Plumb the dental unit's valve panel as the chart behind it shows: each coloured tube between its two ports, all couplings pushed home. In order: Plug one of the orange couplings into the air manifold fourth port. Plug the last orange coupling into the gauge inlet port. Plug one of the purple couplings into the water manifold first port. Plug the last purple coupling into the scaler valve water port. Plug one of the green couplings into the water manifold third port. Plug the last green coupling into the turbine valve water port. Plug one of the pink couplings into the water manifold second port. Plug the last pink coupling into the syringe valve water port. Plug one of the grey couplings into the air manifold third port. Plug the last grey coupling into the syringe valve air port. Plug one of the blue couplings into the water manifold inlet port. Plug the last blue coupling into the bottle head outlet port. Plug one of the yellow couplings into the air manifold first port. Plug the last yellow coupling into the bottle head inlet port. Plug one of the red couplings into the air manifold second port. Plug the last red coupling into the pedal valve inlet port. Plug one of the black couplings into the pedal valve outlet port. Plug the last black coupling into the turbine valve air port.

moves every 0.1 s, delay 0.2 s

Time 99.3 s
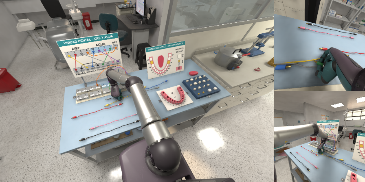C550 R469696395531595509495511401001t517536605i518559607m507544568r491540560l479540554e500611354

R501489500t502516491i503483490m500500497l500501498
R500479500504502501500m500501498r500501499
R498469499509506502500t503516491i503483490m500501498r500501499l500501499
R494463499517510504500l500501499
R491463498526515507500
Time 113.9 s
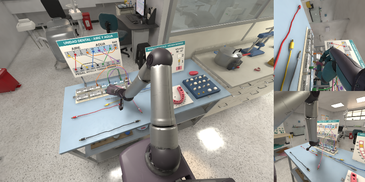C550 R454670399479561576403476493001t518536605i518557608m506545563r490543556l478542551e527565343

R505510570522483490500
R494515566513490494500
R487518557
R484517547
R487515537
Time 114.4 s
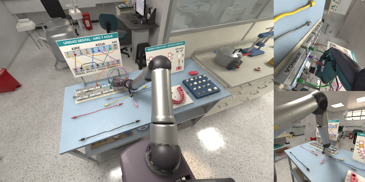C550 R455673427468540586406495467001t518536605i518557608m506545563r490543556l478542551e528580351

R490512528
R493508518
R496504509t502515492i503485490
Rt502511495i502489493m500500499r500501499
Rt502507497i502492495
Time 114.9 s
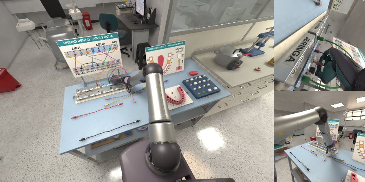C550 R451678439468540586406495467001t518536605i519558608m506545563r490543556l478542551e523590355

hold
Rt501507497
Rm500500501
hold
hold
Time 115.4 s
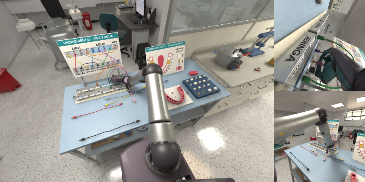C550 R450679439468540586406495467001t519535606i520558608m506545562r490544555l478542551e523590355

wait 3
R500501500502500500500
R499503500503500500500
R499506500
R499507500
R500507499
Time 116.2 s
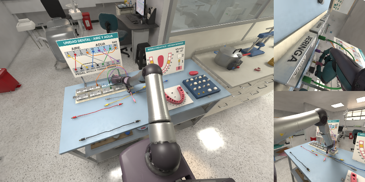C550 R450680439468538587406496467001t518535606i520558608m506545563r490544555l478542551e523592355

R500506499
hold
hold
Rt502509496i501491495r500500501
Rt502511495i501489494
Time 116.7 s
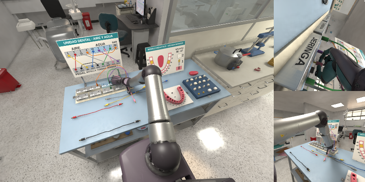C550 R450682440468538587406496467001t518535606i520558608m506545563r490544555l478542551e522593356

Rt502513494i501487493
Rt503514493i502486492
R502502500t504522487i503480485r500499500
R504506500t504526482i502475479
R504509500i506476480
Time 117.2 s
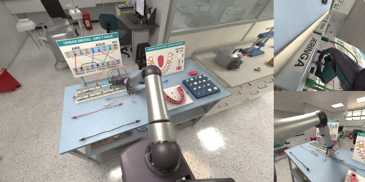C550 R450682440468538587406496467001t518536606i519557607m506545563r490543556l478542551e522594356

R504512500t505527482
R504515501t505526482i506475481
R504515501
R504515500
R505514499
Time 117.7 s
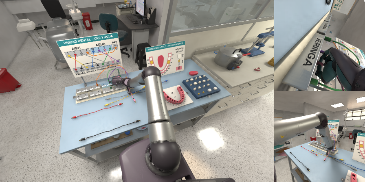C550 R450684441468537587406495467000t517537605i518558607m506545563r490543556l478542551e522596357

hold
R505510498500500499500
R504507497
R502503498e505502501
R501500498e503499500
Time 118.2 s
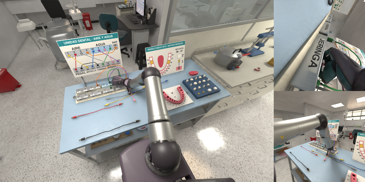C550 R450685441467537587406495467000t516538605i518559607m506545563r490543556l478542551e522597357

hold
hold
hold
R501499499
hold
hold
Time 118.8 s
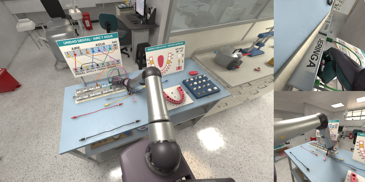C550 R450685440468538587406496467000t517537605i518558607m506545563r490543556l478542551e523596356

hold
R501499499
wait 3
Rt504524482i506475482
Rt502513493i503487493
Rt500499500i500499500
Rt500498500i500502500
Rt501496501i500504499
Rt500494501i499505499m500499503r500499502l500499502
Rt500493501i499505499m500499506r500497504l500499503
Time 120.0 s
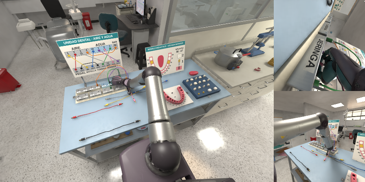C550 R450685440468538587406496467003t517535605i518560608m506545563r490543556l478542551e523596356

Rt500496500i499503500r500498506l501498506
Rt500499500i500501501m500500506r500499504l500499504
R502498496m500500506l500500502
R505495490r500500502l500500502
R509490479
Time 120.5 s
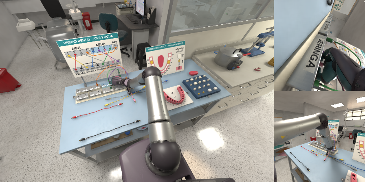C550 R450685440468538587406496467011t517529606i517566608m506544570r490540562l478540556e523596356

R513483469r500500502
R517476458498500500500m500500501r500500502l500500501
R520470449495499501500r500500502
R524470449486498503500
R525475456474496505500t500499500i500501500l501499501
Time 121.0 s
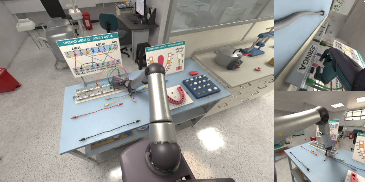C550 R455679429468539586406495467011t517529606i518566608m506544574r490540565l478540558e529583353

R527480466465493506500
R529485473459491504500
R532488476458488501500t500499500
R535490477457486497500
R536493478459484491500
